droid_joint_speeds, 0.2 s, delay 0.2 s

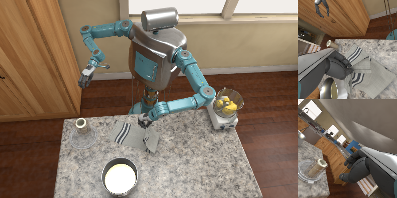R joints 71 56 -74 127 12 -61 74, 538 -169 261, 58 12 -81, 79 16 59, 29, tips 15 25 125, 21 69 126, 4 69 125. L joints 92 62 -86 97 100 -67 -43, 487 300 198, 9 22 -97, -30 94 18, 0, tips 18 -45 122, 23 -58 126, 5 -51 123. Torso joints 414. Camera 975 607 1289, -49 -31 -81, -61 79 7

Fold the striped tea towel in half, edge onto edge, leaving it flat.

[0.01, 0.00, 0.01, 0.01, 0.02, -0.01, -0.01, 0.69, 0.000, 0.000, 0.000, 0.000, 0.000, 0.000, 0.000, 0.000, 0.000, 0.05, -0.67, -0.33, -0.33, -0.26, 0.02, 0.35, 1.00, 0.000, 0.000, 0.000, 0.000, 0.000, 0.000, 0.000, 0.000, 0.000, -0.005]
